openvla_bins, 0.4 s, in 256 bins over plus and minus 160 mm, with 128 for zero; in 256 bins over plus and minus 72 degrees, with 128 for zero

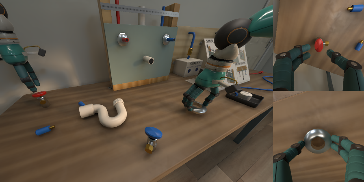R 241 54 364, -3 84 55, -98 9 -19, 64, tips 0 -42 145, 12 38 146, -12 39 146. L -409 -21 361, -2 87 50, 70 37 -61, 39, tips 0 29 145, 12 -28 146, -12 -28 147. Base. Head -14 30. Camera 266, 0 -87 -50

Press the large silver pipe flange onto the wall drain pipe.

95 80 141 168 119 143 99 128 128 128 128 128 128 128 128 128 128 128 128 128 128 128 79 128 128 128 128 128 128 128 128 128 128 128 128 128 128
